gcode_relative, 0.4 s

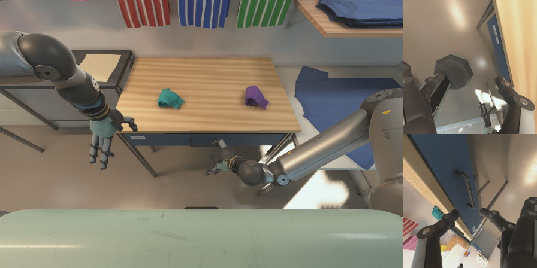R 419 -52 789, 64 42 -65, -75 13 -65, 38, tips 0 -29 145, 23 101 131, 0 27 146, -23 103 129. L 391 277 925, -1 0 -100, 89 -46 -1, 99, tips 0 59 145, 23 -103 129, 0 -57 147, -23 -103 129. Base. Head 0 57. Camera 123 1 1390, 54 0 -84, 0 -100 0

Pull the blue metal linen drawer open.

T1 G91 G1 X11.6 Y10.0 Z-19.3 A-1.7 B-4.9 C8.6 S35.6
T1 M100 (thumb) 0.0 1.4 0.0
T2 G91 G1 X0.0 Y0.0 Z0.0 A0.0 B0.0 C0.0 S99.3
